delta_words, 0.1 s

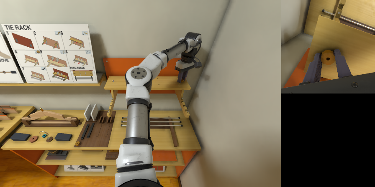R 250 359 577, 1 100 1, -85 1 -53, 27. Base. Head 0 39. Camera 732, 0 63 78, 100 0 0

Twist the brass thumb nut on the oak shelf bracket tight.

R near 1 cw 33 tipleft 1 close 9 B500500500
